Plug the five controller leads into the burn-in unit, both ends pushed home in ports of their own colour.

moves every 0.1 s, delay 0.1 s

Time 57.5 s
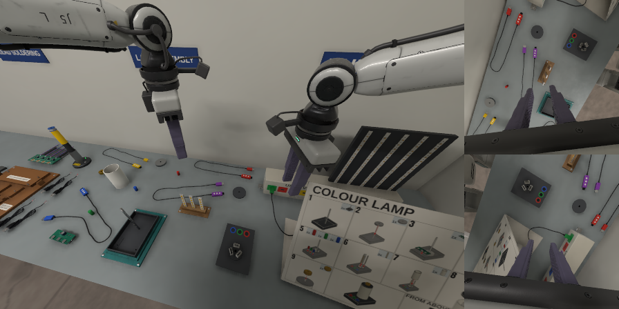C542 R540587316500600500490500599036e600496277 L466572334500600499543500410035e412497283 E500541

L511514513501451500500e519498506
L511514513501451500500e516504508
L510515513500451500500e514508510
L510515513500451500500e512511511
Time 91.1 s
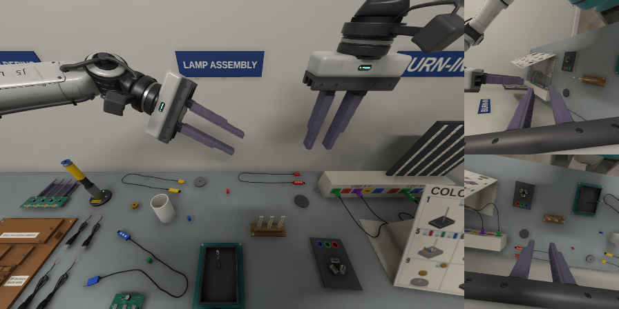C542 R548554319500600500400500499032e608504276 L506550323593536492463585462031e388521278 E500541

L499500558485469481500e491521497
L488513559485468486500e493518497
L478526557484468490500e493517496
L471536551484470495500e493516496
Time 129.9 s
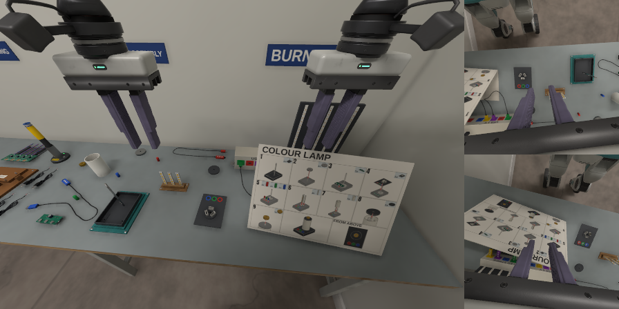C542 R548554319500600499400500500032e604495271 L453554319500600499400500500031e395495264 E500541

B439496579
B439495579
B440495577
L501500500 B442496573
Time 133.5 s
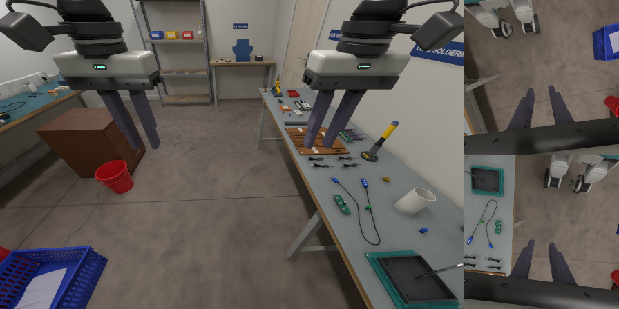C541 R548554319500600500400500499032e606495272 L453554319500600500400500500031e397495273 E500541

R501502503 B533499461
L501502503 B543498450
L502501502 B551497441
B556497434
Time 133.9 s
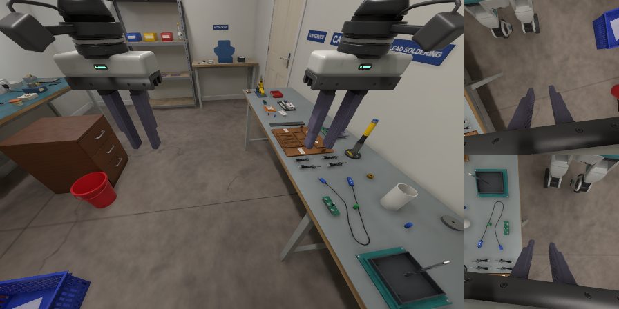C541 R549554319500600500400500500032e608495272 L453554319500600500400500500031e398495277 E500541

B560496429
B562496426
R501500500 B562496425
B560496427
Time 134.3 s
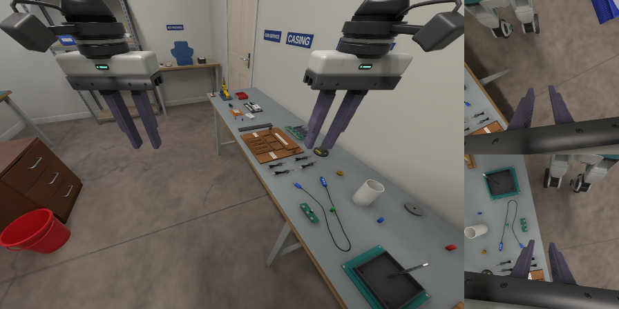C542 R549554319500600500400500500032e608495271 L453554319500600499400499500031e399495278 E500541

B557496432
B552497439
B544497447
B535498457
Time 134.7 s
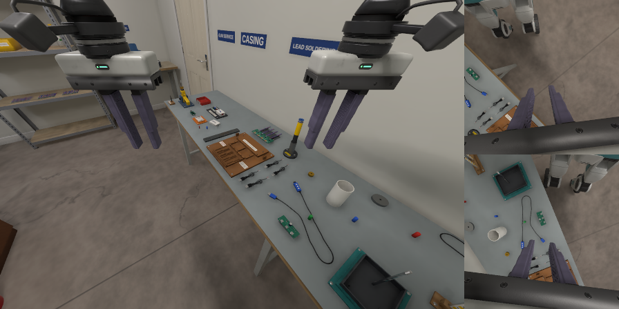C542 R549554319500600499400500500032e607495271 L453554319499600499400499500031e398495275 E500541

B525499469
L499499498 B515500482
R498499499
L498499498
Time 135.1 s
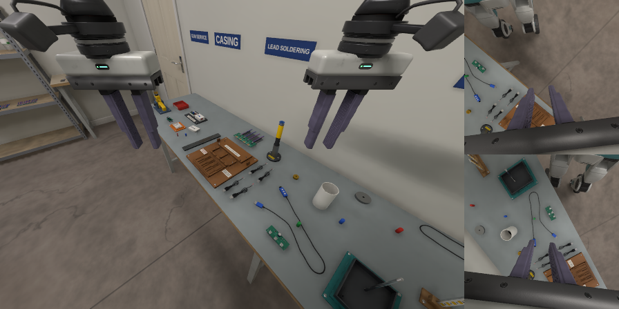C542 R549554319500600499400500500032e606495271 L453554319499600499400499500031e397495271 E500541

hold
hold
hold
hold
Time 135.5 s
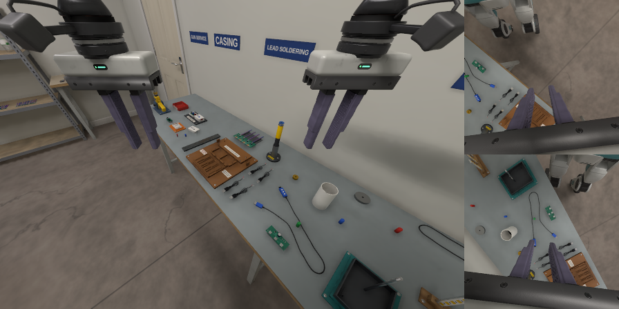C541 R549554319500600499400500500032e606495272 L453554319499600500400499500031e396495271 E500541

hold
R501507504500499500504 L502506502500494500504
R502515509500497500500 L506514506500487500500
R504527517500495500500 L511526511500478500500
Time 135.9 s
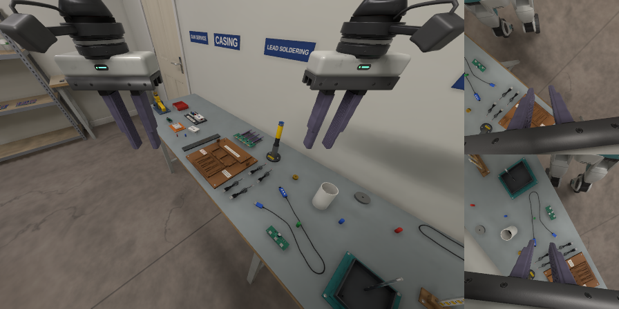C541 R549555320500600500400500499032e606496272 L453555320500600500400500496031e397495272 E500541

R505537523500494500500 L514536514500469500500
R506545527500493500500e498519516 L516543517500462500500e517503516
R507549530501492500500e496520516 L518546518501459500500e520503517
R507551530501491500500e495522517 L517542516501462500500e519506517
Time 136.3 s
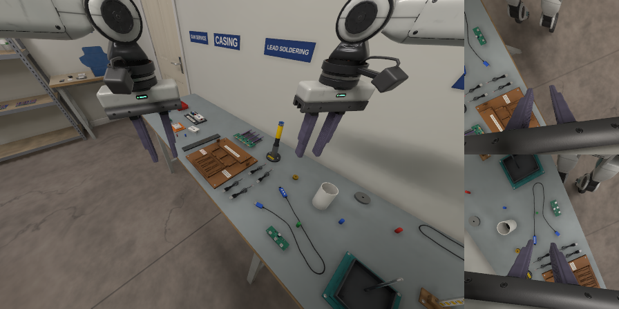C542 R551573331500600499401500489036e605505280 L460572326499600499415499447035e405497280 E500541

R507551529501491500500e493524518 L514535514501468499500e517507515
R506550526501493500500e493524516 L509524510501477499500
R504549521501495500500e493524514 L506514505501487499500
R503548515501497500500e494523512 L503506503501494500500
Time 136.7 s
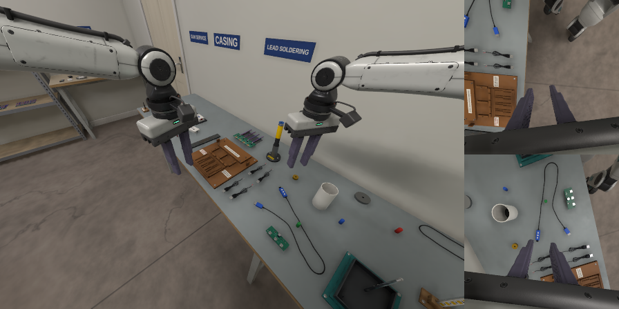C542 R554595342500600499403500477036e601516287 L465586331500600499445499417035e410499284 E500541

R502547511e495523510
R502543508e496521508
R501538506e495518507
R500527504
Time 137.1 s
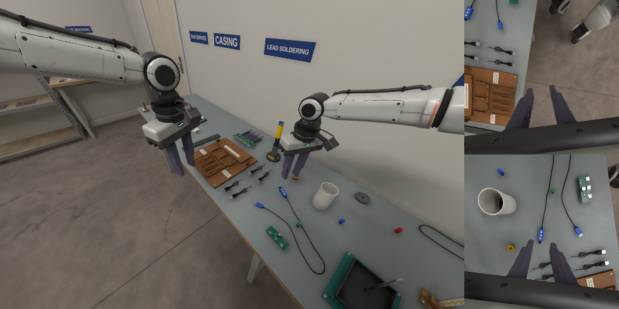C542 R555615347500600499403500475036e598525291 L466587332500600500448500415035e411499285 E500541

R500517502
R501508501
hold
hold
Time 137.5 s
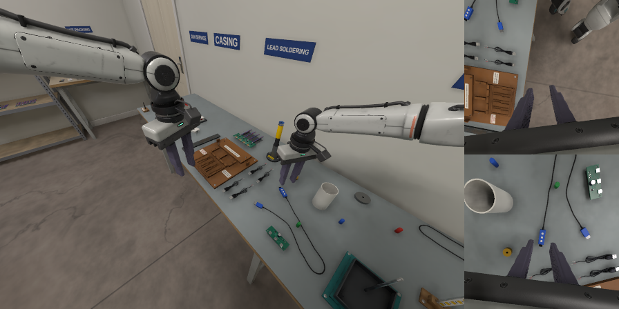C542 R555622348500600500403500475036e598528292 L466587332500600500447500415035e411499285 E500541

hold
R500506501500499500494
R500514501
R499524500
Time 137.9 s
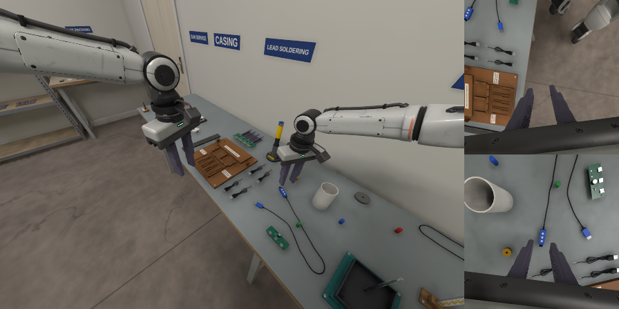C542 R555625348500600500403500475036e597529293 L466587332500600500447500415035e411499285 E500541

R499531500
R499532500
R500528500e494511503
R500519500e497507501
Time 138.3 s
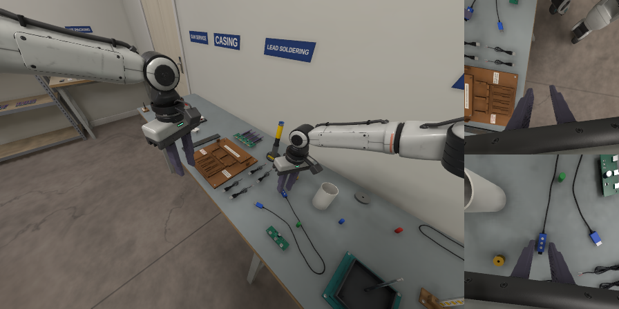C542 R555636348500600500403500474030e596535294 L466587332500600500447500415035e411499285 E500541

R500510500e498505501
R500504500
hold
hold
R500501500500500500470 L500500500
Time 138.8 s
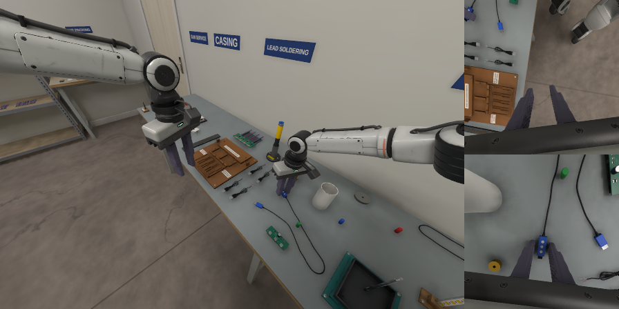C542 R555640348500600500403500475030e594538295 L466587332500600500447500415035e411499285 E500541

hold
hold
hold
hold
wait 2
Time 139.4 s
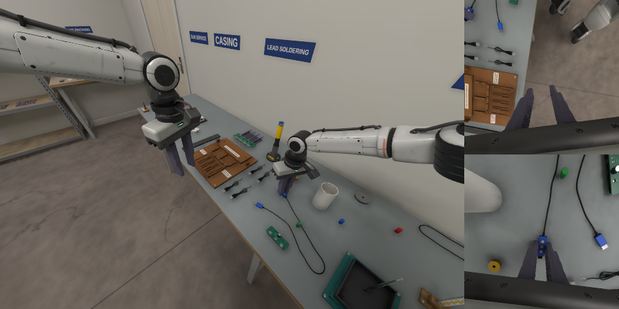C542 R555640348500600500403500474016e594538295 L466587332500600500447500415035e411499285 E500541

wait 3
R501497499
R502490498
R504477494
R506466488 L503500500
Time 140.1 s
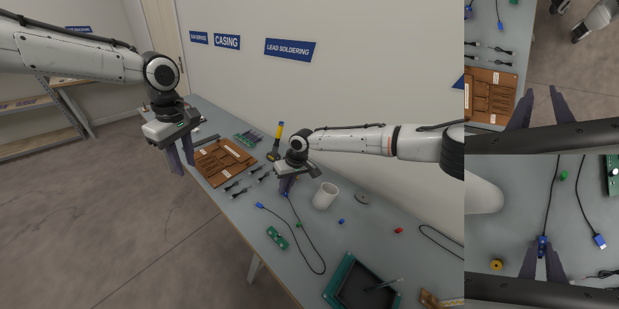C542 R555637347500600500403500474016e595536294 L466587332500600500447500415035e411499285 E500541

R511456481 L512502500
R514450474e529469476 L523504500
R516449467e531468470 L539506500
R516451461e531475467 L552508499
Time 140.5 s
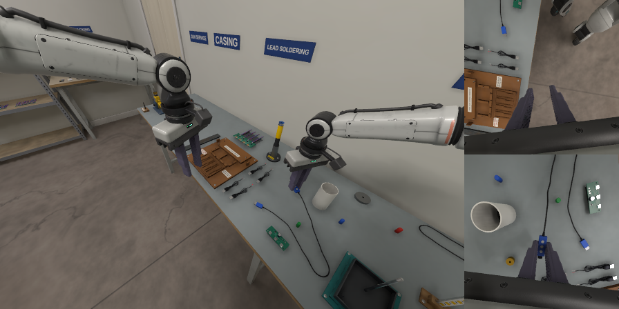C542 R560617338500600501403500475016e606525287 L473588332500600500447500415035e415500287 E500541

R515456456e531482464 L560509500
R513461451e530486461 L563510500
R509467446e527491461 L565510500500501499500
R505474443e524497463 L564511500
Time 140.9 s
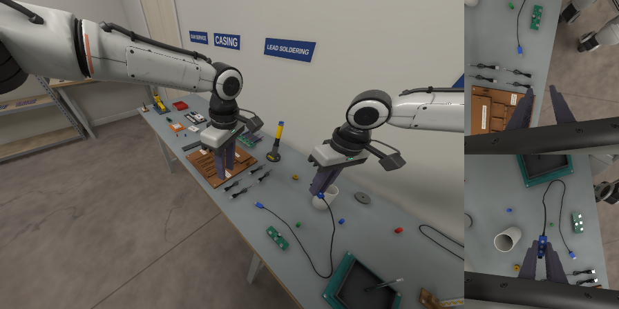C542 R566597315500600501403500475016e623515266 L503592332499600499447499415035e442504294 E500541

R499483444e520500468 L556516500
R494490449e514502476 L547523500
R491495461e508503487 L533533501
R492498474e503501493 L520541502e518533507
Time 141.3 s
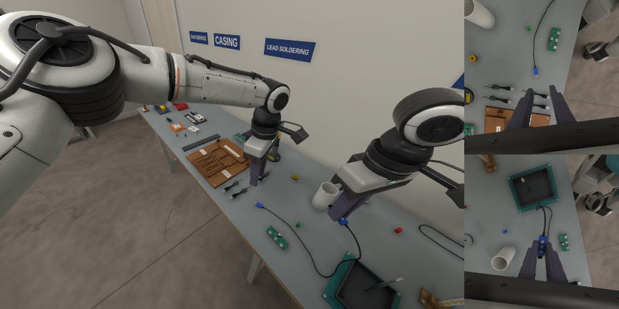C541 R565592294500600501403501474016e629516255 L524602332499600499447499415035e462515296 E500541

R495500487e501499497 L511544502e508535508
R498500496499500501500 L507541501e503533505
L505530500
L503519500
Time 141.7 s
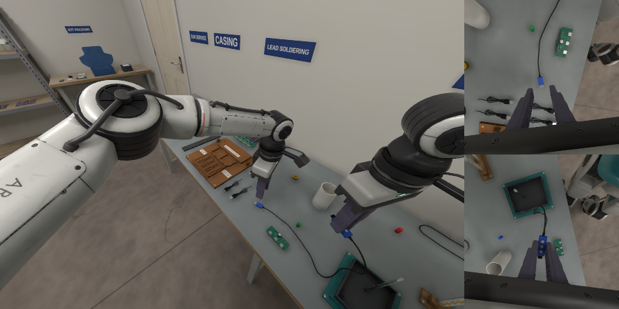C542 R564591290499600500403499474016e629516254 L528619332500600499447499415035e465529297 E500541

L500509501
L500503501
hold
hold
L500506500500500500494e497508501
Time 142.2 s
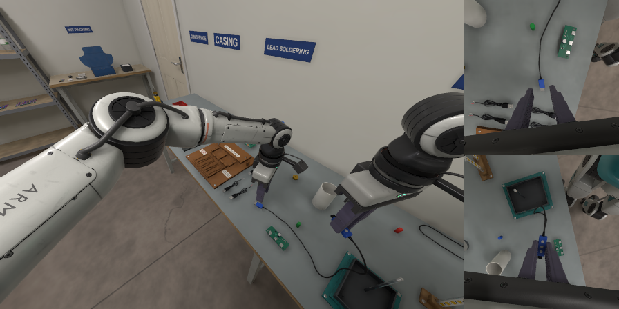C542 R564591291499600500403499474016e629516254 L528622332500600500447500415035e466531298 E500541

L500514500500499500500e499516502
L500524500
L500531500
L500532500
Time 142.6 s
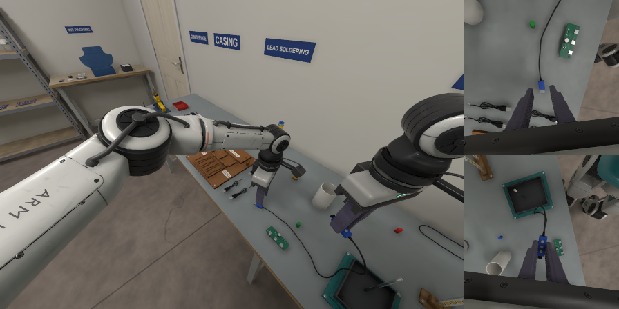C542 R564592291499600500403499474016e629517254 L528630332500600499447499415032e466539298 E500541

L500528500e502523498
L500519500e501519499
L500510500e500509499
L500504500
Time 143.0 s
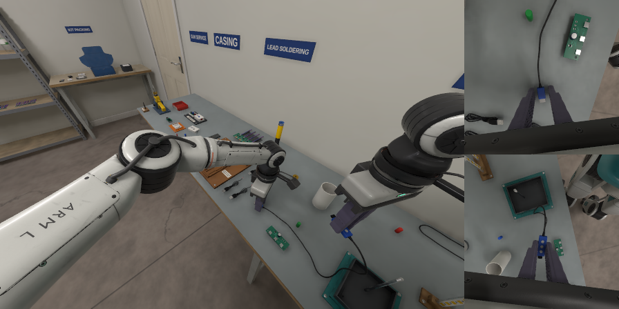C542 R564591291499600500403499474016e629516254 L528640332500600499447500415029e467546297 E500541

hold
hold
L500502500500500500470
hold
hold
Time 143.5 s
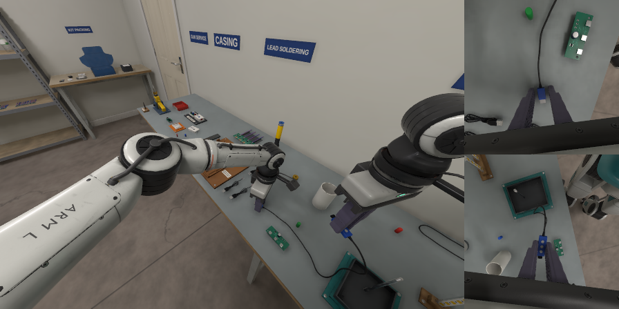C542 R564592291499600500403499474016e629517255 L528640332500600500447500415029e467546297 E500541

hold
hold
hold
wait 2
R500493500 L500501500
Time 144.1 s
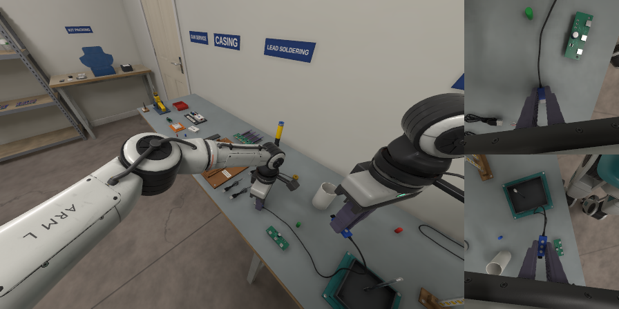C542 R564592291499600500403499474016e629517255 L528640332500600500447500415014e467546297 E500541

R501485499 L500498500
R502472498 L500489499
R503462497500500499500 L501478498
R503456496 L501463496
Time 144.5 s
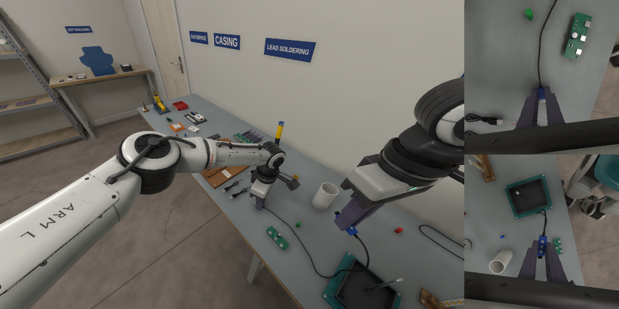C542 R564582290499600500403499475016e630514252 L528637332500600500447500415014e466543298 E500541

R503455496e497484492 L501451495e492468503
R503461496 L502442493e493463501
R502470497 L504438490e494463498
R502479498 L503437491e495465496
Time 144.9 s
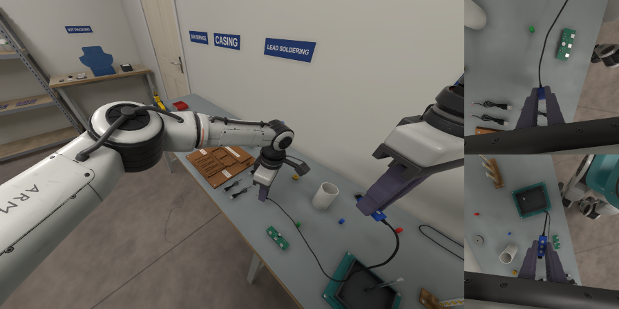C542 R565564288500600500403500474016e629508249 L529615329500600501447501415014e462528298 E500541

R502485498 L502437492499501500500e497466494
R502487498 L502436493499503500500e500468492
R501487499 L502436494499504500500e502470490
R501486501 L500437496500505500500
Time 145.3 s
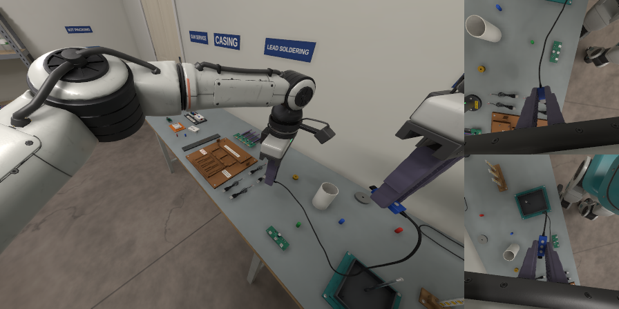C542 R566557287500600500403500474016e628507248 L530586326501600500445500416014e461513295 E500541

R500486504 L496439497500507501500
R499484514 L485446499500509501500
R497482527 L473454500500510500500
R494479542 L458463503499512500500e464481498
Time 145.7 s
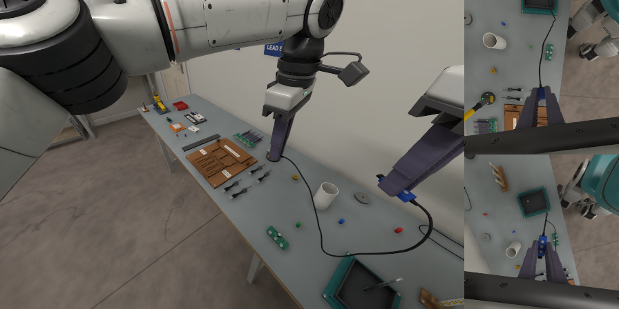C541 R566550292500600500403500474016e624503252 L526561325500600501436501423014e457503292 E500541

R493476552 L447470504499514500500e455484499
R493476558 L442473504499515500500e451489498
R492476560501501499500 L441474504500515501500e453493495
R492476560 L441475504500515501500e456495493
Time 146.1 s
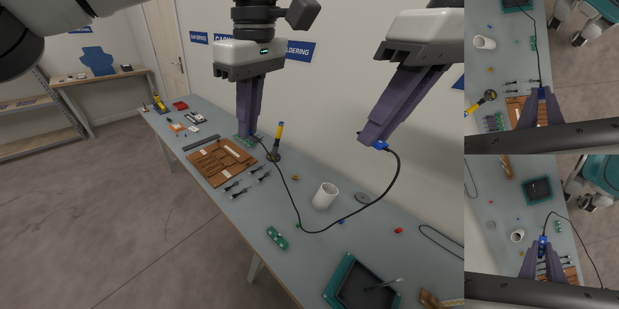C542 R563540314500600499403500475016e610494265 L503547326501600500421501439014e436498290 E500541

R493476559 L440475504499515501500e459491488
R494478554 L440474504499515501500e463486482
R495481546 L441474504500515501500e467484479
R496487532 L446476503500514501500e473485478
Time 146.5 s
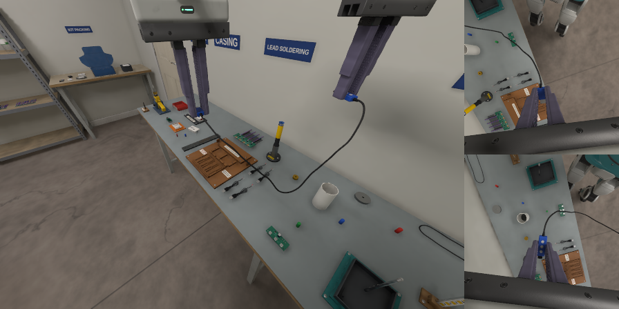C542 R560530338500600499403500475016e590491279 L477536328501600500409501459014e419493283 E500541

R498492520 L453479503500512501500e480487480
L466485502500509501500e488490485
R501499503 L479490501500506501500e493495491
L490495501e497498497
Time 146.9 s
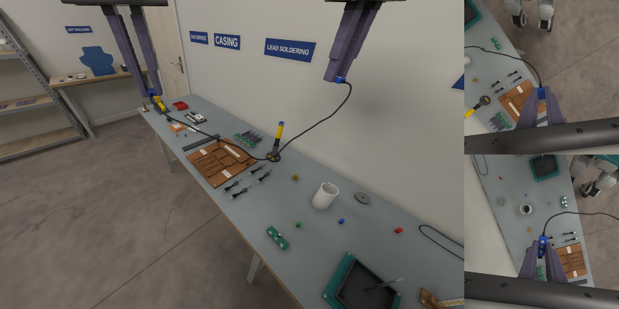C542 R559527346501600500403501475016e583491282 L458528329500600500403500474014e412489277 E500541

L497499501500501500500e500499499
hold
hold
hold
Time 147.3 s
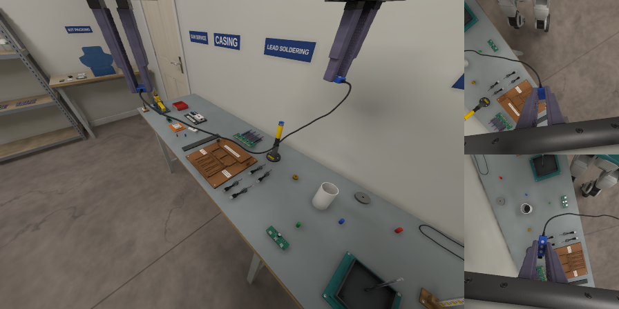C542 R559527346501600500403501475016e583491282 L457527329500600500403500476014e412488276 E500541

hold
B497500503
L500500500 B490500512
B479499525
R498498498 B468499538
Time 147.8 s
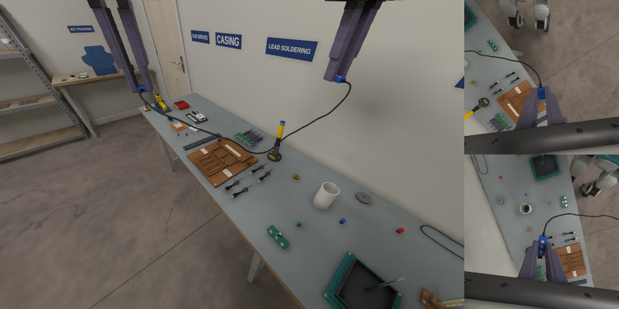C542 R559527346500600499403500475016e581491281 L457527329500600499403500476014e411488273 E500541

R498498497501500500500 L498498497 B458498549
R498499498 B450498559
B444497566
L500500498 B440496571
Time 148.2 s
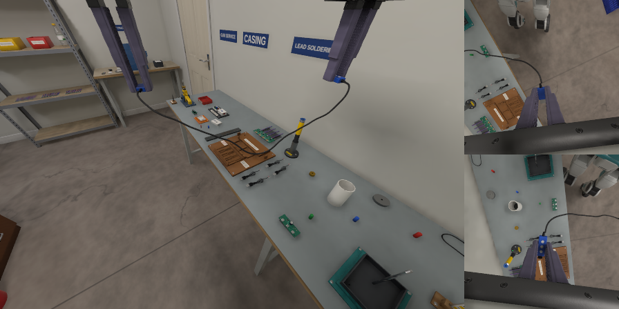C542 R559527346501600500403501475016e583491282 L456527329500600500403500476014e412488276 E500541

B437495574
R500500500 B437496575
B439496573
B443496568
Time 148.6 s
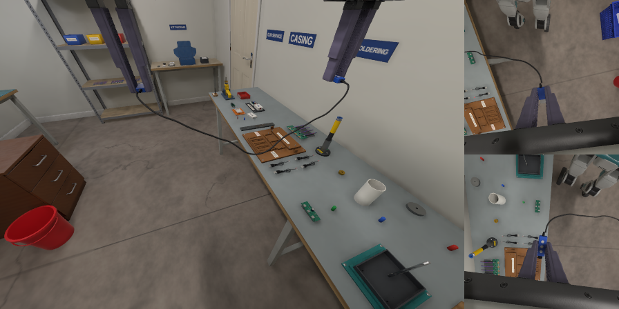C541 R558527346501600500403501475016e581491282 L457527329501600500403501476014e410488270 E500541

B449497561
R503500501 B456498553
B465498542
R501501501 L501500502 B475499530
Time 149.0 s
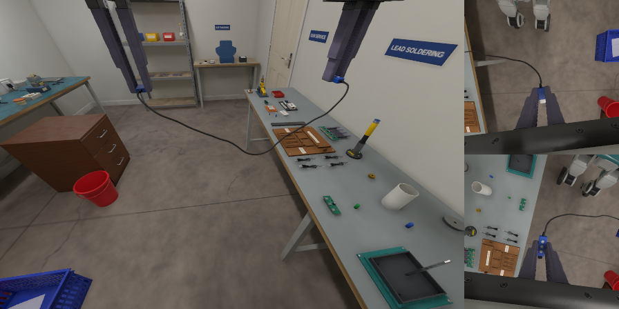C541 R558527346501600500403501475016e582491283 L457527329501600500403501476014e411488276 E500541

R502502501 B486500517
R503501501 L502501503499500501500 B494500504
B493500492
R501501501 B485500481
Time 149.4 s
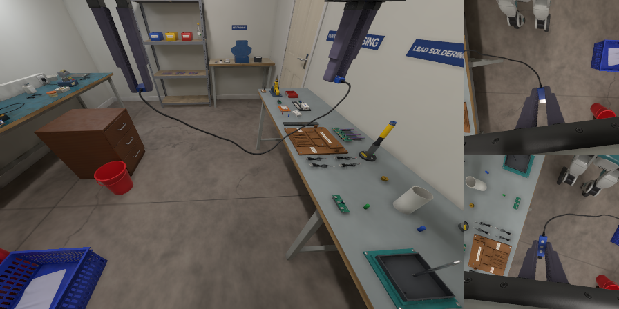C542 R559527346501600500403501475016e584491281 L457527329500600500403500476014e413488276 E500541

B474501470
L501498496501500500500 B464501460
R501498497 B455502451
L501499499 B448503443
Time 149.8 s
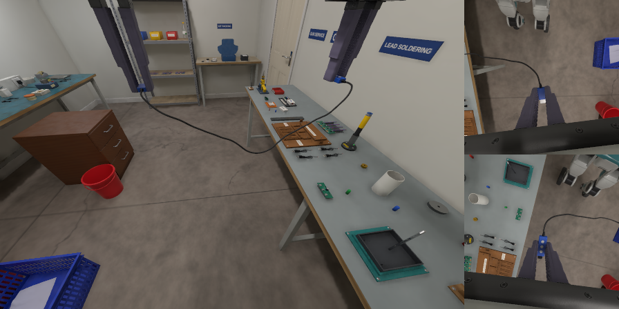C542 R559527346501600500403501475016e585491277 L457527329500600499403500476014e414488275 E500541

L501499499 B443503436
R500499498500501500500 B438504430
B435504426
L500500499 B433505424
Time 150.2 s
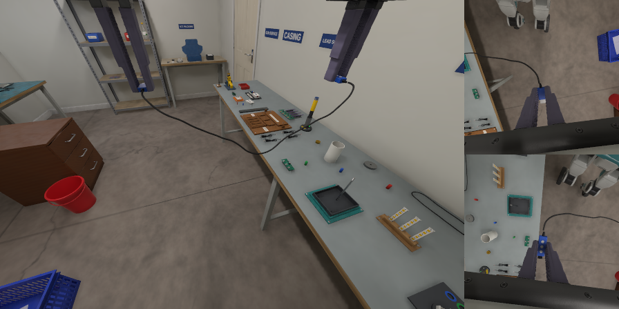C542 R559527346500600500403500476016e583491282 L457527329500600499403500476014e412488276 E500541

B433505424
B434505425
B436504428
B440504432
